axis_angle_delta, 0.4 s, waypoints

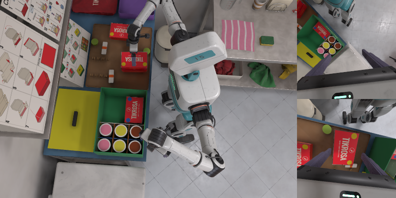R 309 -310 172, 3 14 -99, 22 97 14, 126. L 337 330 494, 0 0 -100, -64 77 0, 128. Base. Camera 434 482 1836, -9 -28 -96, -98 22 3

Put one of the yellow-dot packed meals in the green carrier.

right position: 0.0 0.1 -5.5; rotation: -0.64 0.18 0.75 0.7
left position: 0.0 0.0 0.0
base: 0.0 0.0 0.0
